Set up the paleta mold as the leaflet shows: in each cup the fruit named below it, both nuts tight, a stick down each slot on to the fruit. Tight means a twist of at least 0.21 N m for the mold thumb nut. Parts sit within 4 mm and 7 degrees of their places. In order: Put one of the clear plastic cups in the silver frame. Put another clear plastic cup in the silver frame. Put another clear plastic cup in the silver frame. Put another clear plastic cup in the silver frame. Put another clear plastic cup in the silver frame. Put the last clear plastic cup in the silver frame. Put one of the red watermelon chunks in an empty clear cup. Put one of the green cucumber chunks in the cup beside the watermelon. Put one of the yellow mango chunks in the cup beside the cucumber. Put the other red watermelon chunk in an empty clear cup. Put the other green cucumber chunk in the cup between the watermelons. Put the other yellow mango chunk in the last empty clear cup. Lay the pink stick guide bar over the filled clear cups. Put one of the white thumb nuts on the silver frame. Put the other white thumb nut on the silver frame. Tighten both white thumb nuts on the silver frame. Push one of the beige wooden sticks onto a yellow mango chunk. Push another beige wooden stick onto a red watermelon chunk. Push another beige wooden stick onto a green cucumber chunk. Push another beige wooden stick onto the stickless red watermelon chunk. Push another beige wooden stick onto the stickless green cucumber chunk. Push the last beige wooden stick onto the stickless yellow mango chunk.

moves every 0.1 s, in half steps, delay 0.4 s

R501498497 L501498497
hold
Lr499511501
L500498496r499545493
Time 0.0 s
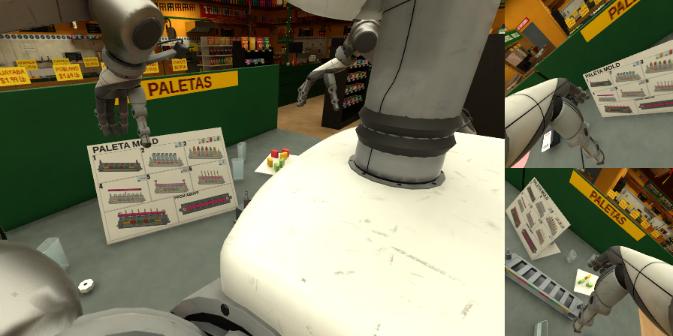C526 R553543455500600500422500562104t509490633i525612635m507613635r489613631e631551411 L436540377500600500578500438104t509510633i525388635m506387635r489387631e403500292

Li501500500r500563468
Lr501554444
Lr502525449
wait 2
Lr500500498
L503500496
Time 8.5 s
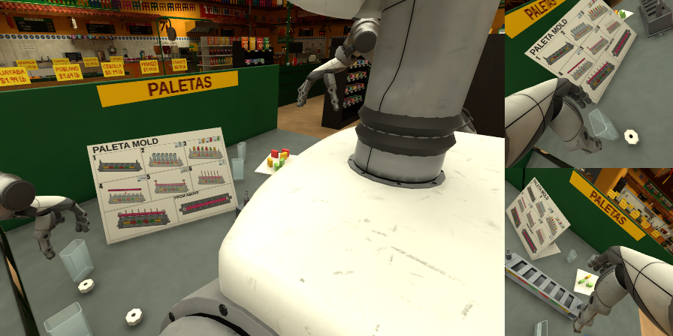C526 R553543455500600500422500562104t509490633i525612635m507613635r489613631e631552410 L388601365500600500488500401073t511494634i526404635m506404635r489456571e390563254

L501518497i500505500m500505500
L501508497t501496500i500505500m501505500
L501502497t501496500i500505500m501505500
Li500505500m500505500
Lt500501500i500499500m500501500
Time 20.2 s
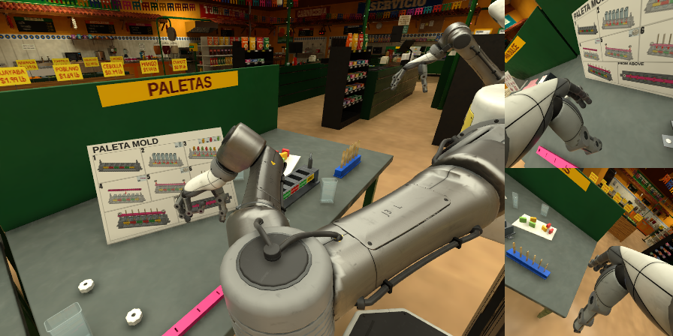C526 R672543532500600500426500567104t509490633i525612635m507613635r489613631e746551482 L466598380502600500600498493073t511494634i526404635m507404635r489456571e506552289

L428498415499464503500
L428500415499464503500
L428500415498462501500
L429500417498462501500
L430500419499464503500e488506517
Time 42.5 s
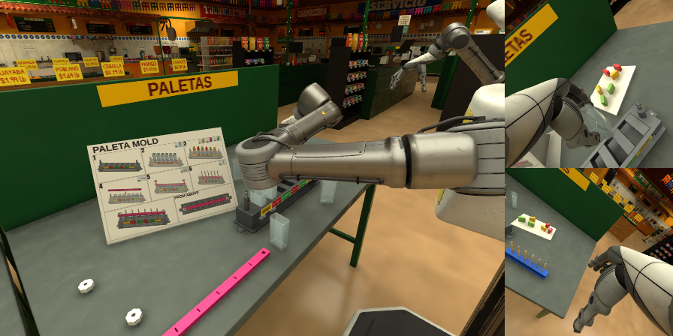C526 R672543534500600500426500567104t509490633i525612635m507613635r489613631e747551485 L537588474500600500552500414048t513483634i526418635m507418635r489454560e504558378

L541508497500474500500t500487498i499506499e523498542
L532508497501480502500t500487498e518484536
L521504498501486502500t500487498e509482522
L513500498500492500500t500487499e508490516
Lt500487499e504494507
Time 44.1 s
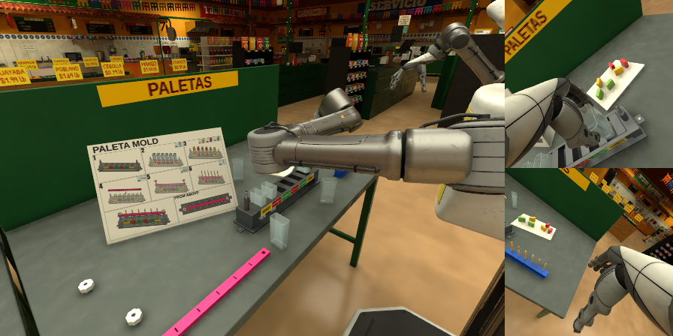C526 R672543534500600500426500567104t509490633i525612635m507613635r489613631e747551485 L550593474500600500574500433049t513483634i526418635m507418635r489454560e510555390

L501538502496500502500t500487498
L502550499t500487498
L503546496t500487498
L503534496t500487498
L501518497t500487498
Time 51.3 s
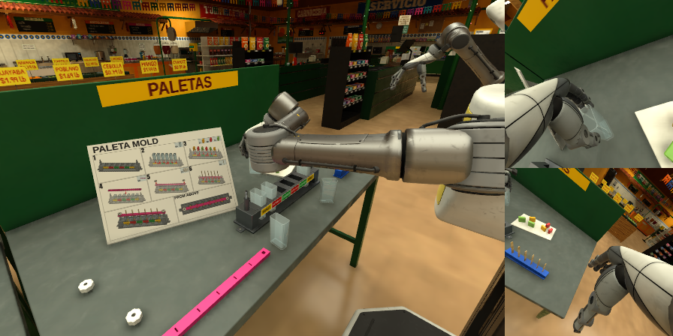C526 R672543534500600500426500567104t509490633i525612635m507613635r489613631e747552485 L504597482500600501598501482049t513484634i526419636m507419635r489456562e510554390

L581472461499536498500t501487498
L579478462499534498500t501487498
L568492466499530498500t501487498i500505499
L555508472496524497500t501488499
L536518482496514497500t501488499
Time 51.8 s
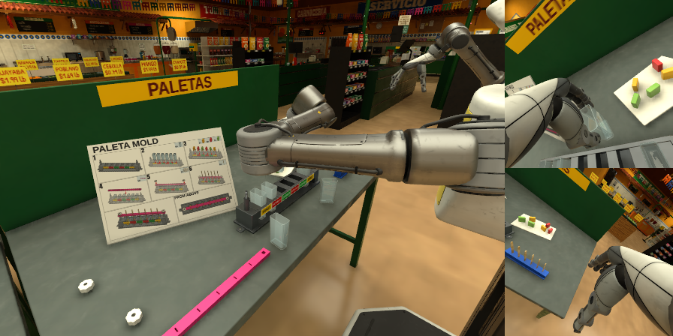C526 R672543534500600500426500567104t509490633i525612635m507613635r489613631e747552485 L526589471499600501587501451049t513484634i525419636m507419635r489453560e504551381

L516520492499506498500t501488499
L504512496t501487498
Lt501487498
L501500497t501487499
Lt501488499
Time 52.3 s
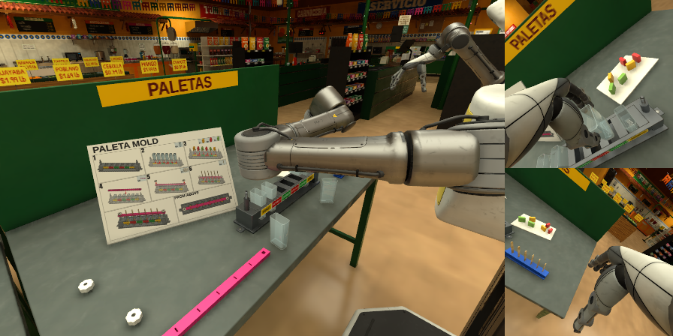C526 R672543534500600500426500567104t509490633i525612635m507613635r489613631e747552485 L541590464500600500575500434049t513484634i526419635m507419635r489453560e503553378

Lt501488499
L499500498t501488498
L497504499t501488498
L497508499t501488499
L499512498t501488499
L500512496t501488499
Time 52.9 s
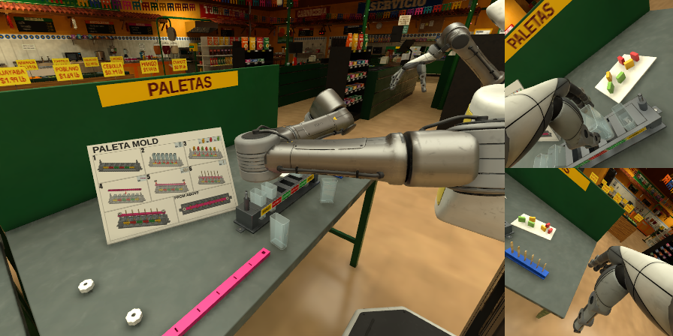C526 R672543534500600500426500567104t509490633i525612635m507613635r489613631e747552485 L541591464501600500575500433049t513484634i526419635m507419635r489453560e503554378

L500512496t501487499
L501518497500502500500t501487499
L502528499t501488499e502510499
L502542499t501488498
L501552497t501488498
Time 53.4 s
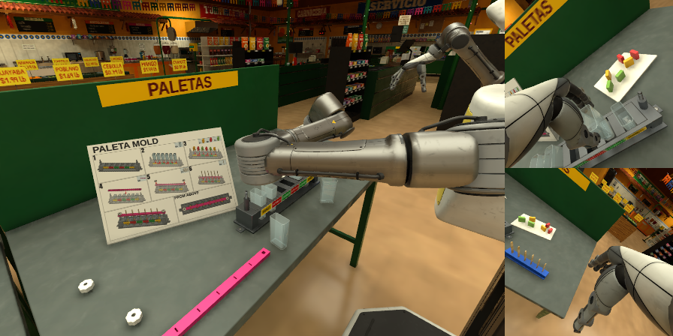C526 R672543534500600500426500567104t509490633i525612635m507613635r489613631e747552485 L540594465501600500575499433049t513484634i526419635m507419635r489453560e503556378

L500544496500500500500t501488498
L499530498t501488499
L501514497
hold
hold
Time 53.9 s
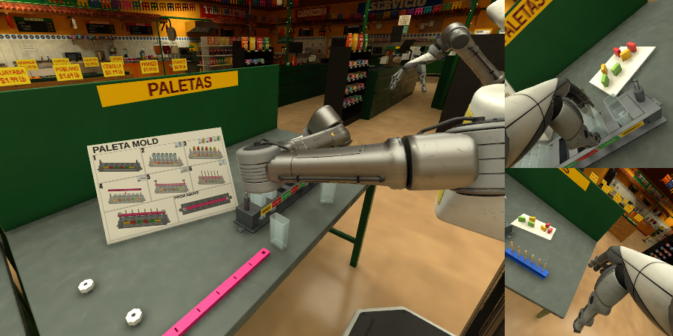C526 R672543534500600500426500567104t509490633i525612635m507613635r489613631e747551485 L541605465501600500574499433049t513484634i526419635m507419635r489453560e504561377

hold
L499502498t501494500i500503500m500503500
Lt500501500i500501500m500501500
Li500499500m500499500
Li500499500m500499500
Lt500500499i500498500m500498500
L501496497t500501500i500498500
Lt499505500i500495500m500495500
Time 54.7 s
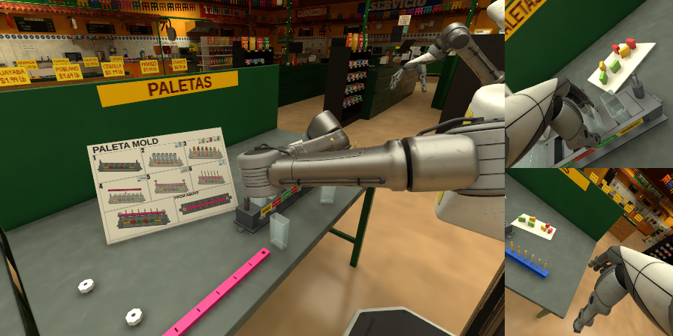C526 R672543534500600500426500567104t509490633i525612635m507613635r489613631e747551485 L541608465501600500574499433050t513486634i526419635m507419635r489453560e505563376

L501492497t499507500i500491500m500490500r500502505
L501480497t499508500i500488500m500488500
L500468496500502500500t499505500r500501506
L504456494500510500500t500501500r500501506
L509452491500522500500r500501505e489464492
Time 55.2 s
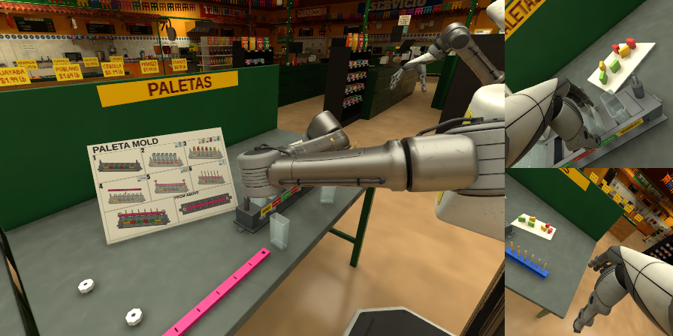C526 R672543534500600500426500567104t509490633i525612635m507613635r489613631e747551485 L541608465501600500574499433058t512489634i526415635m507415635r489453560e505564376

L517462485500544500500t500499500r500501504e480464470
L525474478500564500500r500501502e478474453
L528484475500574500500e478482444
L529492474501578497500e480482443
L530498476501578497500e483480448
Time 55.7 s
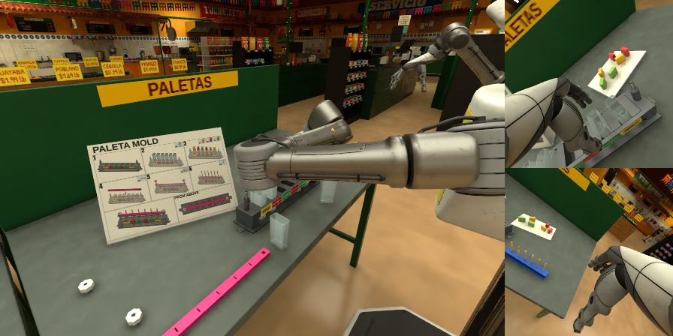C526 R672543534500600500426500567104t509490633i525612635m507613635r489613631e747551485 L542598464500600500565499424073t511494634i526404635m507404635r489456570e503558375

L530498476501578497500
L529500474501578497500
L529502474501578497500
L530502476501576497500
L528504477499576498500
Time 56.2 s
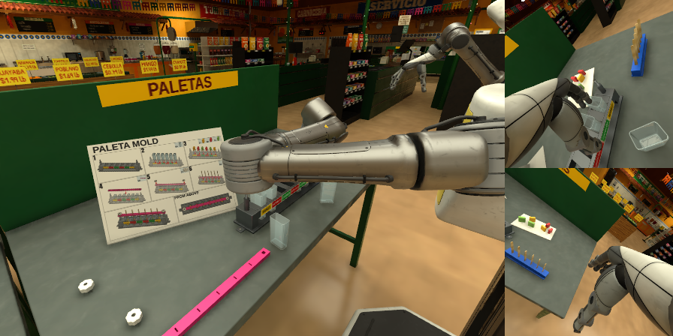C526 R672543534500600500426500567104t509490633i525612635m507613635r489613631e747551485 L550596458499600499499499400073t511494634i526404635m507404635r489457571e497551362

L528504477499578498500
L530504476499578498500
L530504476499578498500
L530508476499576498500
L529510478499570498500
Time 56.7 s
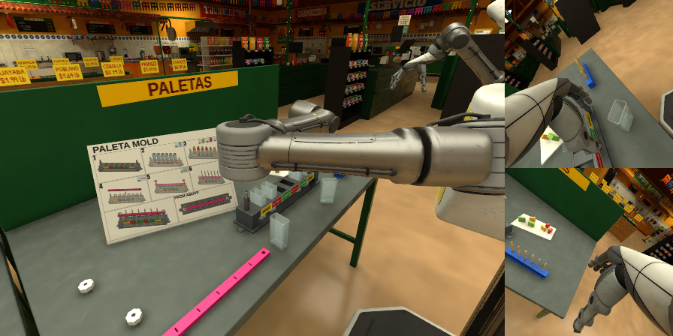C526 R672543534500600500426500567104t509490633i525612635m507613635r489613631e747551485 L558597452499600500432499426073t511494634i526404635m507404635r489457571e496542358

L526512480497560499500
L517512485497544499500
L511514490497526499500
L505508493498512501500
hold
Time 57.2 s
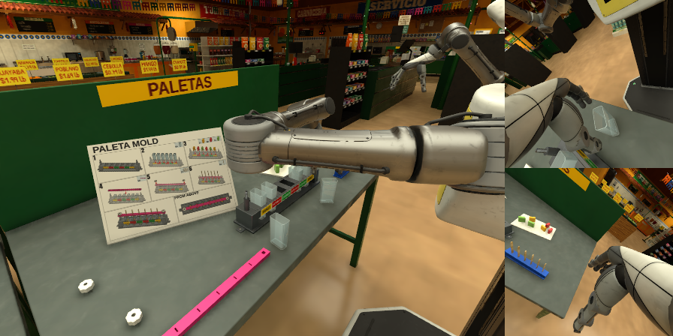C526 R672543534500600500426500567104t509490633i525612635m507613635r489613631e747551485 L566599446500600501401500487073t511494634i526404635m507404635r489457571e498543368

L501500497
hold
hold
hold
L501508497t501496500i499504500m500504500
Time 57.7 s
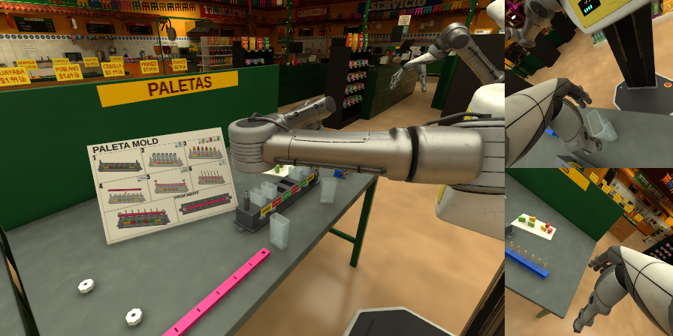C526 R672543534500600500426500567104t509490633i525612635m507613635r489613631e747551485 L568601444500600500400500504073t511494634i526404635m507404635r489457571e500546373

L501518497t501494500i499505500m500505500
L501526497i500505500m500505500
L499528498502500499500t501495500i500505500m500505500
L499524498t501495500i500505500m500505500
L501518497i500505500m500505500
L501508497t501496500i500505500m500505500
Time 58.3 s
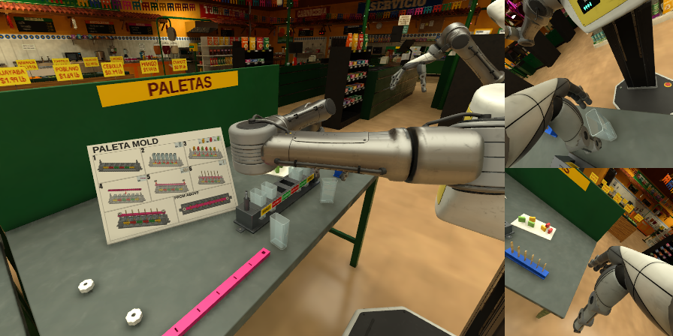C526 R672543534500600500426500567104t509490633i525612635m507613635r489613631e747551485 L568604445500600500400500504067t512491634i525407635m507407635r489457571e501547374

Lt501496500i500505500m500505500
Lt501496500i500505500m500505500
Lt500501500i500501500m500501500
Lt500496500i500501500m500502499
Lt501491499i500503499m500503498r500500497
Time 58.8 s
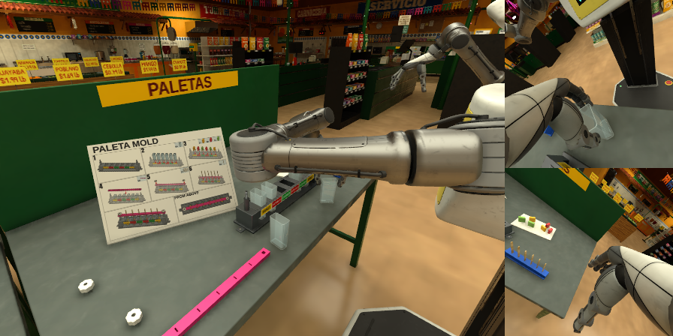C526 R672543534500600500426500567104t509490633i525612635m507613635r489613631e747551485 L568609445500600500400500504053t513484634i526415635m507415636r489457571e501551373

Lt501487499i500505500m500505499
L501496497t501488499i499505499r500500497
L501484497t501488499i499506499m499506499r500500497
L499468498t501489499i499507499m499507499r500500497
L496448497t501489498r500500497
L495432498500504500500t501488499r500499497
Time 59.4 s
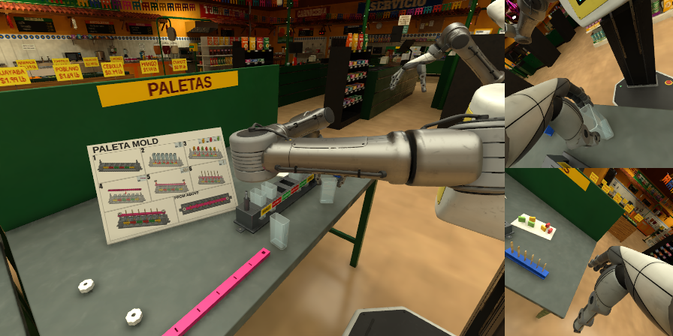C526 R672543534500600500426500567104t509490633i525612635m507613635r489613631e747551485 L568609445500600500400500504049t513482634i526417636m507417635r489457569e501551373

L487418500500508500500t501488498i500506499r500499497e499448507
L475410504500514500500t501488498r500499497
L457416508499522498500t500488498
L444430513497530499500t500488498r500499498
L436456515498536501500t500488499
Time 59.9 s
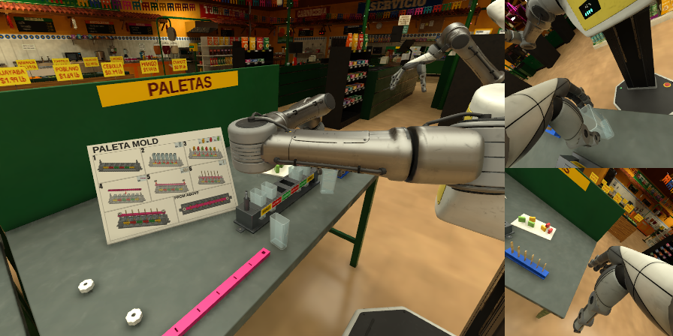C526 R672543534500600500426500567104t509490633i525612635m507613635r489613631e747551485 L567597445500600501400500506049t513483634i525418635m506418636r489456564e500545373

L432478516498538501500t500488499r500498499
L429492516498538501500t500488499
L429502516499538503500t500487498e519496537
L431516515499538503500t500487498e520494539
L435528513499536503500t500487498e520486539
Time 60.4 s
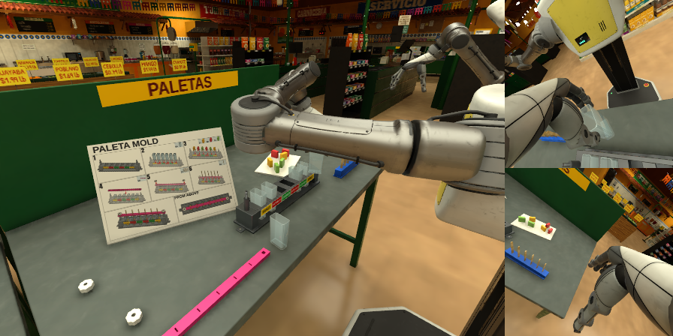C526 R672543534500600500426500567104t509490633i525612635m507613635r489613631e747551485 L553579448501600501405501531049t513483634i526418635m507418636r489455561e502535377

L449540510501530502500t500488498e518476531
L465548506501520502500t500488498e515482526
L480542501499510503500t500488498m500506498e512488519
L492528497501504502500t500488499e505498511
L498514496t500488499e503500505
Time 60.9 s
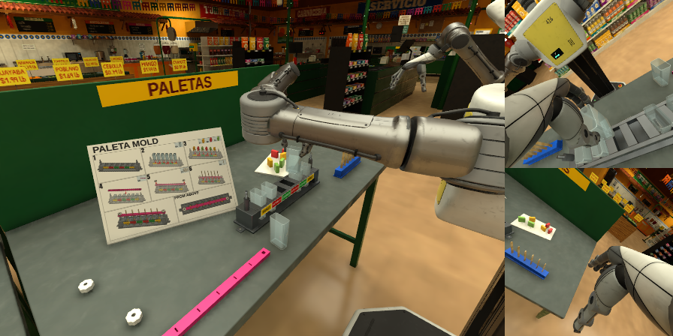C526 R672543534500600500426500567104t509490633i525612635m507613635r489613631e747551485 L535583453502600500421501561049t513483634i526418635m507418636r489453560e506534386

L501504497501500502500t500487499e504498503
Lt500487498i499505500m500505499e504502507
Lt500487498
Lt500487498
Lt500488498
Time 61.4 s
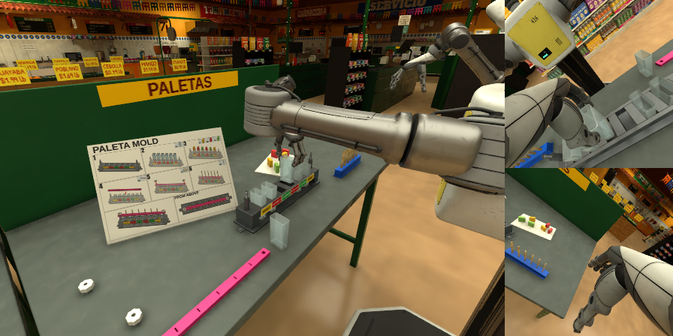C526 R672543534500600500426500567104t509490633i525612635m507613635r489613631e747551485 L531591454501600500426501567049t513483634i526418635m507418635r489453560e508531389

L500498496t500488499m500506499
L500500496t500488499
L500502496t500488499
L500504496t500488498
L500506496t500488498
L501508497t500488498
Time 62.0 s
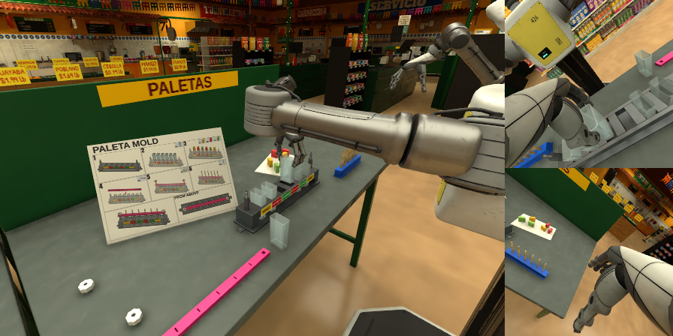C526 R672543534500600500426500567104t509490633i525612635m507613635r489613631e747552485 L531591454501600500426500567049t513482634i525417636m507417635r489453560e508531389

L501508497t500488498
L501514497t500488498
L503524496501500502500t500488498
L503536496t499488498
L502548499501500502500t499488498
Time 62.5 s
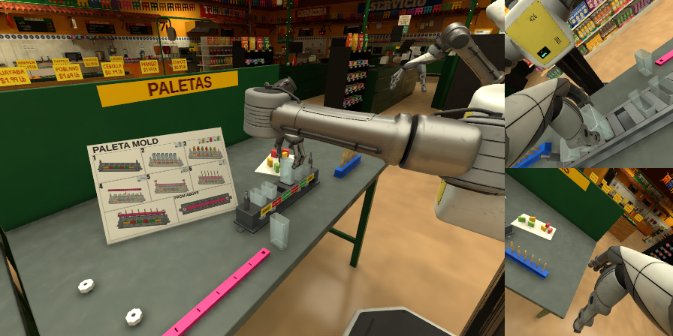C526 R672543534500600500426500567104t509490633i525612635m507613635r489613631e747552485 L531593454500600500426500567049t513482634i525417636m507417636r489453560e508532389

L502548499501500502500t499488499e503524510
L501536497t499488499
L500520496t499488499
Lt499488498
Lt499488498
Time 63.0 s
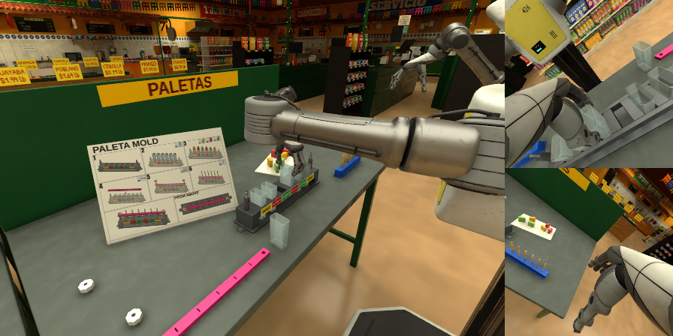C526 R672543534500600500426500567104t509490633i525612635m507613635r489613631e747552485 L532602454499600500426500567049t513482634i525417636m507417636r489453560e508538389

Lt499488498
Lt499488498
L501500497t500494499i500503499m500503499
Lt500500501i500501500m500501500
L501500497t500501500i500499500m500499500
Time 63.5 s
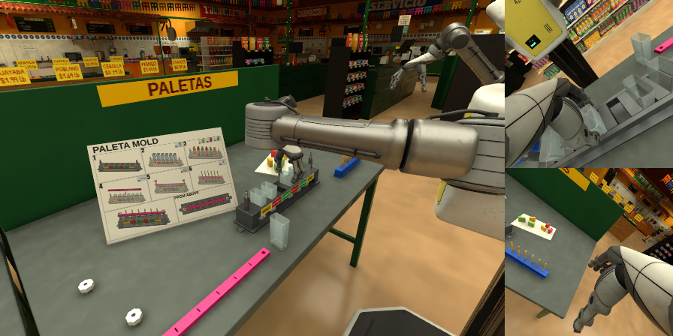C526 R672543534500600500426500567104t509490633i525612635m507613635r489613631e747551485 L532607454499600500426499567049t513482634i525417636m507417636r489453560e508540390

hold
Lt500500499i500498500m500498500
Lt500501500i500498500m500498500
Lt499504500i500495500m500495500
L501496497t499507500i500492500m500492500r500502505
L501488497t499509500i500490500m500490500r500503507
L498476496t499506500r500503507
L499462494r500501506
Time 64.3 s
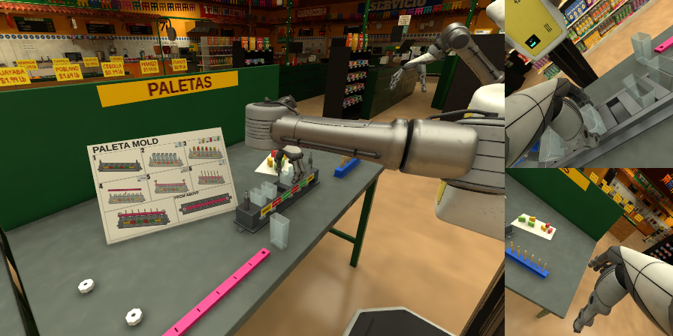C526 R672543534500600500426500567104t509490633i525612635m507613635r489613631e747551485 L532608454499600500426499567054t513485634i526415636m507415636r489453560e508540390

L499450489
L496452471500502500500
L487462439500504500500r500500501e476468452
L481478413r500500501
L479492401499504498500
